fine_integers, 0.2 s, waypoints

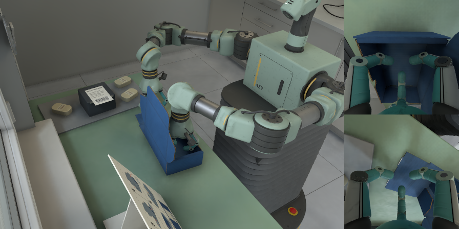R 460 -272 25, 2 14 -99, 12 98 14, 37, tips 0 -27 132, 23 13 132, -23 13 132. L 504 -2 46, 0 0 -100, 92 39 0, 36, tips 0 26 133, 22 -13 132, -23 -13 133. Base. Camera 955 639 839, -43 -65 -63, -85 52 4
45960,-27239,2489,1929,31166,2199,3698,0,-2702,13233,2270,1314,13238,-2268,1315,13222,50445,-249,4552,-17309,-26213,59,3639,0,2644,13297,2217,-1300,13211,-2308,-1289,13273,0,0,0

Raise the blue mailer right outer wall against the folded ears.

45913,-27291,1936,1930,31169,2203,3721,0,-2700,13234,2231,1253,13254,-2276,1379,13261,50358,-218,3076,-17307,-26218,58,5170,0,3394,13646,3217,-1850,13861,-3208,-1839,13873,3,2,0
